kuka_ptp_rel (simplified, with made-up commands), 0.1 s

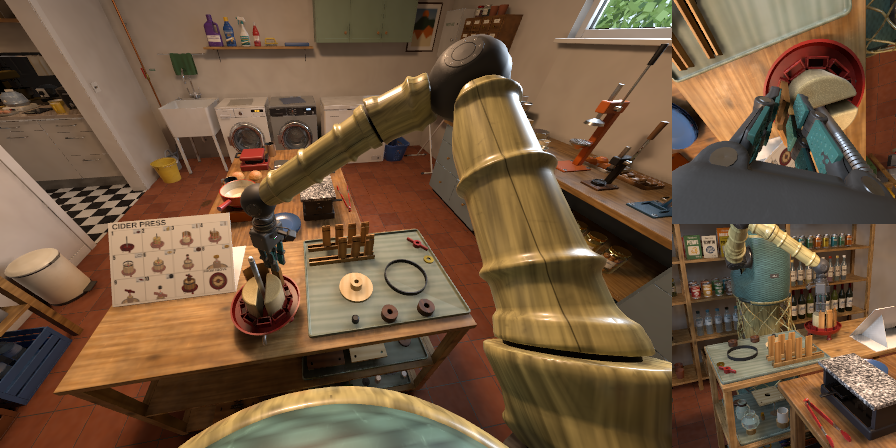R joints 122 9 54 108 -64 -55 25, 626 117 194, 0 1 -100, -82 57 0, 19. Torso joints 665. Base. Head -8 40. Camera 134 -12 743, 76 -11 -64, -14 -99 0

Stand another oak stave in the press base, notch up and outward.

PTP_REL {A1 0.24, A2 1.19, A3 0.11, A4 0.01, A5 0.17, A6 -0.70, A7 -2.82}
